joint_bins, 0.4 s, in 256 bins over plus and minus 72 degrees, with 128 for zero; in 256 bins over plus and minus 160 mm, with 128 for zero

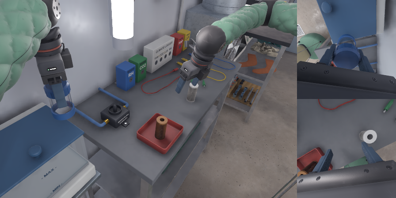R joints 80 47 -87 134 -113 95 -77, 586 -130 113, 24 -7 -97, -29 -96 0, 77. L joints 91 54 -84 107 92 -96 117, 755 279 232, -1 0 -100, 89 -46 -1, 55. Torso joints 651. Base. Camera 355 484 562, 42 -65 -64, -81 -58 6

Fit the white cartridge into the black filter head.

127 142 129 130 127 123 117 179 128 128 128 128 128 128 128 103 128 128 128 128
